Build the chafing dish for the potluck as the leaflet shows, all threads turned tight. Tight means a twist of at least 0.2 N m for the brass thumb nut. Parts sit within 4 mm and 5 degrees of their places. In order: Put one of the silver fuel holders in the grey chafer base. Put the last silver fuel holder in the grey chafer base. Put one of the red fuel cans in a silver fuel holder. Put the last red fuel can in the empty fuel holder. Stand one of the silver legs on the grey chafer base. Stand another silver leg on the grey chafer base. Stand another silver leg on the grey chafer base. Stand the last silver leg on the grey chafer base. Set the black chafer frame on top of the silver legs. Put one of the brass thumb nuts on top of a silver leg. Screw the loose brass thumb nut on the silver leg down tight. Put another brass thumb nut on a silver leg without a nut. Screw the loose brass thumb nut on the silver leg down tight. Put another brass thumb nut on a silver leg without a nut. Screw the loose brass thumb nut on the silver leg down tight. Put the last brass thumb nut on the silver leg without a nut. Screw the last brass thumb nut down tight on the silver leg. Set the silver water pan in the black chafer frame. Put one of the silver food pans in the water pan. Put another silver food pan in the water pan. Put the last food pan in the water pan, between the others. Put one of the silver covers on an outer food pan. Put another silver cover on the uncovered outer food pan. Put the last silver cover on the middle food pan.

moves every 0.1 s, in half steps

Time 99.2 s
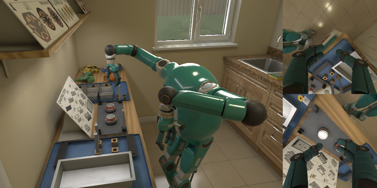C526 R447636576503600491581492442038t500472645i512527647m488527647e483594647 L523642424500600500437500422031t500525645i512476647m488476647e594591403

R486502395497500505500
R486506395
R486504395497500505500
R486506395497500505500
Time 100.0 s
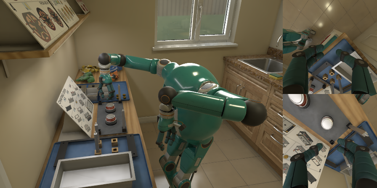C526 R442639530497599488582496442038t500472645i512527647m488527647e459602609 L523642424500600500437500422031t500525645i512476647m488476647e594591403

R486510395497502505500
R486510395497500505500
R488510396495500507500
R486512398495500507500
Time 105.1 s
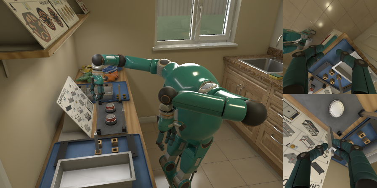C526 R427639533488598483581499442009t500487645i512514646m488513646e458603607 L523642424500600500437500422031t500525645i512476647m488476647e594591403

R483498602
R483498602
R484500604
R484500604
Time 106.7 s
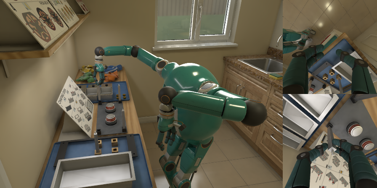C526 R415645604489598483581499442009t500487645i512514646m488513646e486596650 L523642424500600500437500422031t500525645i512476647m488476647e594591403

hold
hold
hold
R502502499
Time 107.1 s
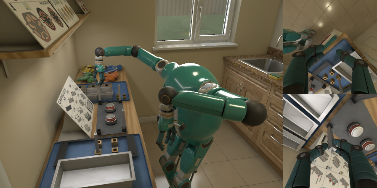C526 R415646604489598483581500442009t500487645i512514646m488513646e486596651 L523642424500600500437500422031t500525645i512476647m488476647e594591403

R500506497500496500500
R500508497
R500508497499494498500
R500508497
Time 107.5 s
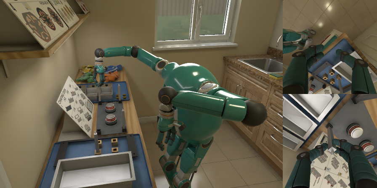C526 R415648603490598483583499445009t500487645i512514646m488513646e486597650 L523642424500600500437500422031t500525645i512476647m488476647e594591403

R500508497
R500508500
R500508500
R500508500
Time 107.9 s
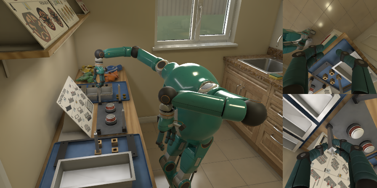C526 R415650603490598482583499445009t500487645i512514646m488513646e486598650 L523642424500600500437500422031t500525645i512476647m488476647e594591403

R500508500
R500508500
R498508501499500498500
R497508503497500497500
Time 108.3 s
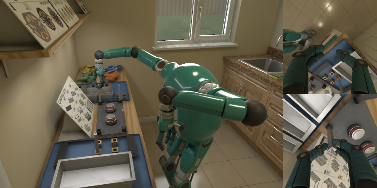C526 R415652603491598482583498445009t500487645i512514646m488513646e486598650 L523642424500600500437500422031t500525645i512476647m488476647e594591403

R495510504497500497500
R497510503
R497510503499500498500
R498510501
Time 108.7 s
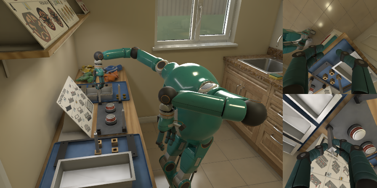C526 R414654604492598481583496445009t500487645i512514646m488513646e485599650 L523642424500600500437500422031t500525645i512476647m488476647e594591403

R500508500
R500506500
R501504502
R501504502
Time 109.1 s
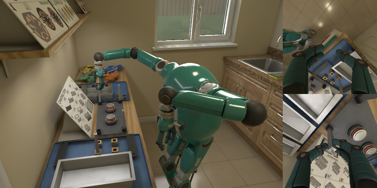C526 R414655604492598481583496445009t500487644i512514646m488513646e485600650 L523642424500600500437500422031t500525645i512476647m488476647e594591403

hold
R500504500
hold
R500500500
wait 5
Rt500507498
Rt500503499i500497499m500497499
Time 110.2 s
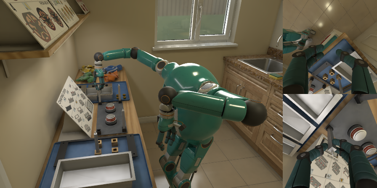C526 R414655604492598481583496445009t500487645i512514646m488513646e485600650 L523642424500600500437500422031t500525645i512476647m488476647e594591403

Rt500499500i500501500m500501500
Rt500498500i500502500m500502500
Rt500497500i500503500m500503500
Rt500496500i500504500m500504500
Rt500490500i500510500m500510500
Rt500489500i500510500m500510500
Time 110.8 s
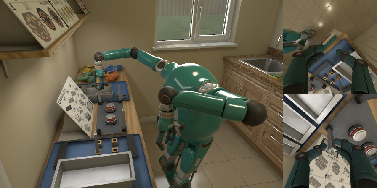C526 R414655604492598481583496445020t500481645i512519646m488518646e485600650 L523642424500600500437500422031t500525645i512476647m488476647e594591403

hold
hold
Rm500502500
hold
R500498500
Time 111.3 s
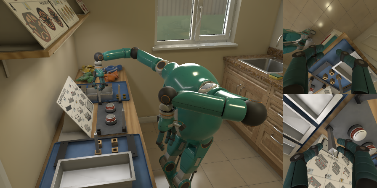C526 R414655604492598481583496445037t500473645i512526646m488526646e485600650 L523642424500600500437500422031t500525645i512476647m488476647e594591403

R500488500
R500474500t500499500
R500458500
R500442500
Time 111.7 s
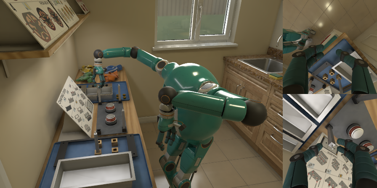C526 R414648604492598481583496445037t500472645i512526646m488527646e485599650 L523642424500600500437500422031t500525645i512476647m488476647e594591403

R500432500
R500432500
R500440500
R500448500
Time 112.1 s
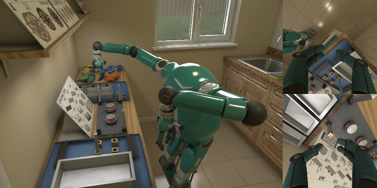C526 R414634604492598481583496445038t500472645i512526646m488527646e484596648 L523642424500600500437500422031t500525645i512476647m488476647e594591403

R500460500
R500470500
R500482500
hold
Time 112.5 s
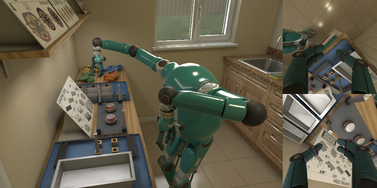C526 R414629604492598481583496445038t500472645i512526646m488527646e482595647 L523642424500600500437500422031t500525645i512476647m488476647e594591403

hold
R499500498
B501502507
R500500500 B503508522
B506514540
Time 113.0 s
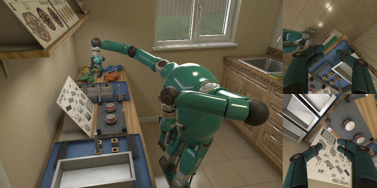C526 R412629599493598480585495447038t500472645i512526646m488527646e479595643 L526642422500600500440500420031t500525645i512476647m488476647e598591402

R502498493500500500500 B508519553
B509522560
B509521558
B507518549
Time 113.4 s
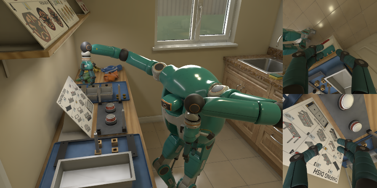C526 R405629561496598479592495462038t500472645i512526646m488527646e464595617 L547642406500600500454500411031t500525645i512476647m488476647e621591400

B505512534
B502505517
B502503512
B505507523
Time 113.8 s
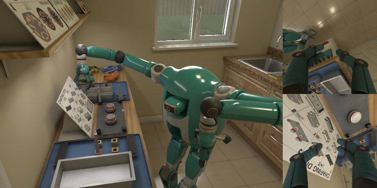C526 R404629545498598479595496469038t500472645i512526646m488527646e458595605 L557642401500600500461500408031t500525645i512476647m488476647e632591400

B510513541
B513518555
B514520560
B513519558
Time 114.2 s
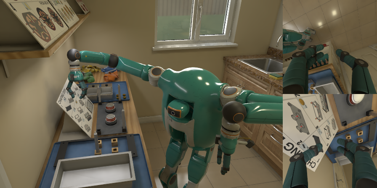C526 R404629511501598479599495484038t500472645i512526646m488527646e448595578 L576642391500600501475501403031t500525645i512476647m488476647e650591402

B510515548
B507510532
B503504513
hold
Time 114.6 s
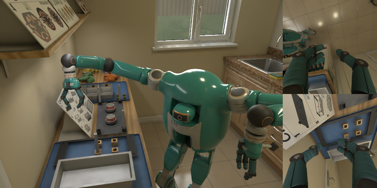C526 R407629488503598480600496494038t500472645i512526646m488527646e444595559 L591642387500600501485501401031t500525645i512476647m488476647e663591405

hold
hold
hold
hold
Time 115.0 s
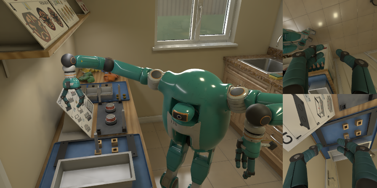C526 R406629489503598479600495493038t500472645i512526646m488527646e444595560 L590642388500600500485500401031t500525645i512476647m488476647e662591405

hold
hold
R517502486503508500500
R535504466506518501500
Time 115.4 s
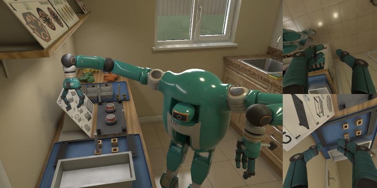C526 R408629488503598480599496491038t500472645i512526646m488527646e444595560 L590642388500600500485500401031t500525645i512476647m488476647e663591405

R552508450510526500500
R564514440513532500500
R570524434514536499500
R572532433514536499500
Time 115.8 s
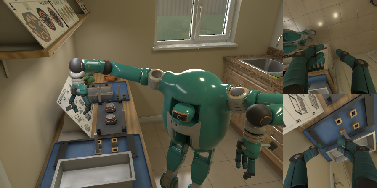C526 R421632476499599488595498468038t500472645i512526646m488527646e441597551 L590642388500600500485500401031t500525645i512476647m488476647e663591405

R567538437513534497500
R558538445510530497500
R546534455509524495500
R538530464506520495500
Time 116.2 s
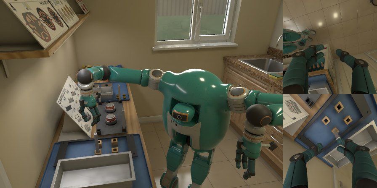C526 R433640464499600497585500448038t500472645i512526646m488527646e439602537 L590642388500600500485500401031t500525645i512476647m488476647e662591405

R528526474505516496500
R520520481504510499500
R510510490
R503502497500502500500
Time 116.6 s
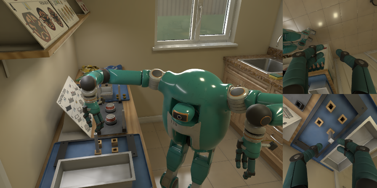C526 R438644460500600501581501441038t500472645i512526646m488527646e439604532 L590642388500600500485500401031t500525645i512476647m488476647e663591405

hold
hold
R499518498500498500500
R500538497500496500500
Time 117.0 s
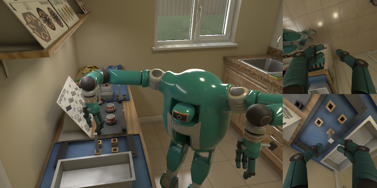C526 R438645460500600500581500441038t500472645i512526646m488527646e439604532 L590642388500600500485500401031t500525645i512476647m488476647e663591405

R500546497500496500500
R499544498
R500538500
R501528502
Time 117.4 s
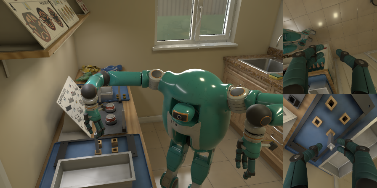C526 R438655459500600500582500443038t500472645i512526646m488527646e439608533 L590642388500600500485500401031t500525645i512476647m488476647e663591405

R500514500
hold
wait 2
Rt500507500i500493500m500492500
Rt500511500i500489500m500489500
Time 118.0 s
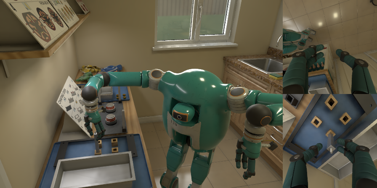C526 R438657459500600500582500443036t500473645i512526646m488526646e439609533 L590642388500600500485500401031t500525645i512476647m488476647e663591405

Rt500511500i500489500m500489500
Rt500508500
Rt500503499i500498499m500498499
Rt500502500i500498500m500498500
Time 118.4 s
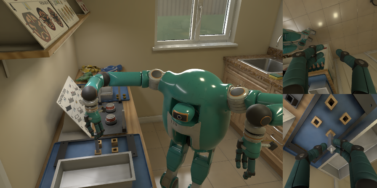C526 R438657459500600500582500443014t500484645i512515646m488515646e439609533 L590642388500600500485500401031t500525645i512476647m488476647e663591405

Ri500499500
Rt500505498i500496499m500496499
Rt500509497i500493498m500493498
hold
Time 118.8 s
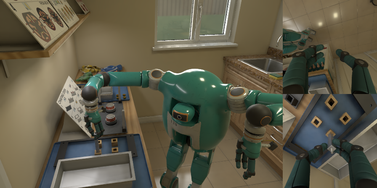C526 R438657459500600500582500443011t500486644i512514646m488514646e439609533 L590642388500600500485500401031t500525645i512476647m488476647e663591405

R500492500t500508497i500493498m500494498
R500476500t500508497m500494498
R500456500m500493498
R501438502
